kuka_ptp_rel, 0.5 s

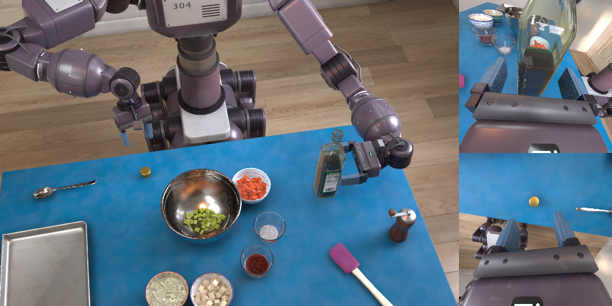R joints 78 76 -70 129 -110 76 -127, 538 -223 163, 35 2 -94, 36 -93 12, 62. L joints 51 37 2 46 -64 102 -87, 710 339 129, 1 -100 -9, -100 -1 1, 94. Torso joints 231. Camera 1526 -76 1431, -57 7 -82, 15 99 -2

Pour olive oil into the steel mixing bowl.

L: PTP_REL {A1 -9.54, A2 8.36, A3 4.94, A4 18.79, A5 2.18, A6 -7.64, A7 13.15}
